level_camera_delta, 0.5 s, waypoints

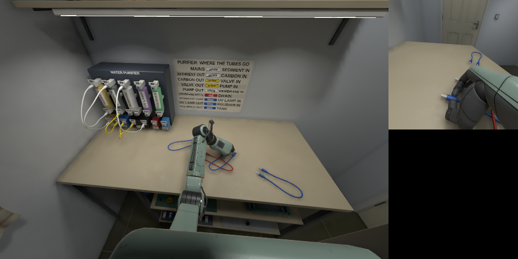R 204 690 553, 25 89 39, 85 0 -53, 1, tips 22 39 128, 25 65 130, 8 54 76, -13 51 67. Base. Head -86 43. Camera 690, 0 68 73, 100 0 0

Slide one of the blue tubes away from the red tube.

R551493562500487500499t502509497i501493497m500501499r500501500 B500500500 E503500
